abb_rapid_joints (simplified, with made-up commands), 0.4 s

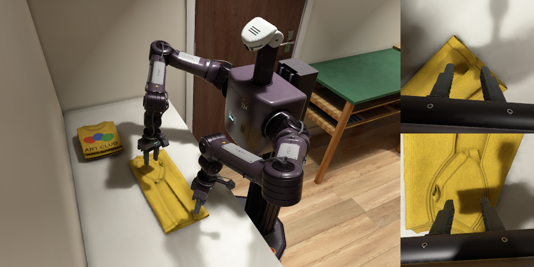R joints 110 36 -113 111 -72 5 51, 463 -131 878, 11 2 -99, 92 38 11, 39. L joints 112 45 -115 135 -74 -6 132, 371 165 868, 18 3 -98, 69 71 15, 39. Torso joints 653. Base. Camera 680 766 1753, -35 -70 -62, -91 42 3
T_ROB_R: MoveAbsJ [109.8,36.5,-112.5,111.5,-71.5,5.1,51.3], v10, fine, tool0;
T_ROB_R: g_MoveTo 38.9;
T_ROB_L: MoveAbsJ [112.4,45.5,-115.1,134.8,-74.2,-5.8,132.0], v10, fine, tool0;
T_ROB_L: g_MoveTo 38.6;
Set_torso [652.5];
Set_base [0.0,0.0,0.0];

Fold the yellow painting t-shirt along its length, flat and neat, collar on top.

T_ROB_R: MoveAbsJ [110.8,33.9,-114.2,108.0,-71.4,9.3,48.5], v40, fine, tool0;
T_ROB_L: MoveAbsJ [111.9,46.7,-114.6,134.8,-74.0,-3.6,134.3], v30, fine, tool0;
Set_base [-0.2,0.0,0.0];
